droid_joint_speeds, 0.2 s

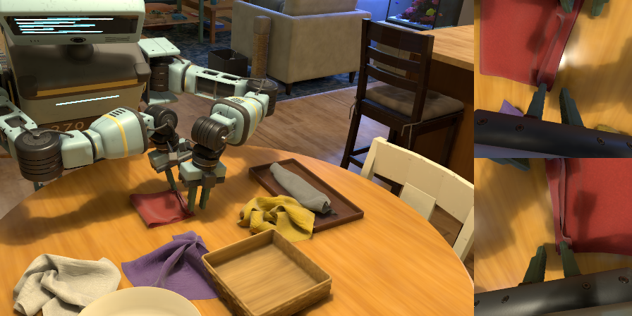R joints 116 -9 -88 94 76 -82 103, 375 184 26, 6 22 -97, 1 -97 -22, 24. L joints 118 44 -86 107 92 -86 -118, 500 178 31, -5 -14 -99, 0 99 -14, 24. Torso joints 292. Base. Camera 1423 -283 717, -75 47 -47, 51 86 5

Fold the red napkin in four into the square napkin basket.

[-0.04, -0.04, 0.01, -0.06, -0.05, 0.07, 0.00, 0.78, 0.02, 0.02, -0.02, 0.02, -0.03, -0.08, 0.01, 0.79, 0.000, 0.000, 0.000, 0.00]
